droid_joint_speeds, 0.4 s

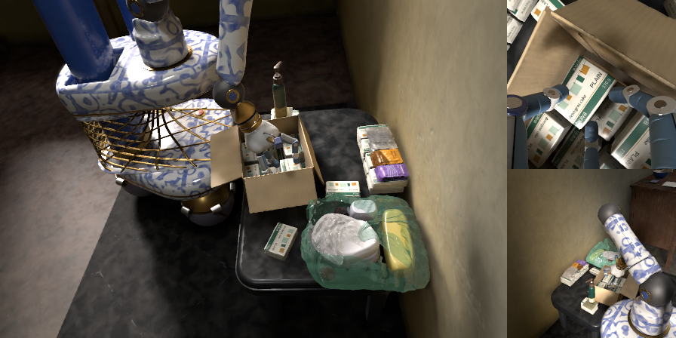R joints 25 56 -32 122 117 41 18, 384 -325 63, 42 -12 -90, -90 -16 -40, 53, tips 0 -39 146, 28 16 145, -28 16 145. Torso joints 184. Base. Camera 414 -1022 777, -11 70 -71, 99 2 -13

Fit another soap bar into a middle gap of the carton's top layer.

[0.04, 0.02, 0.06, -0.10, -0.07, 0.04, 0.10, 0.57, 0.000, -0.011, 0.004, 0.032, 0.019, 0.009, -0.032, 0.019, 0.009, 0.000, 0.000, 0.000, 0.000]
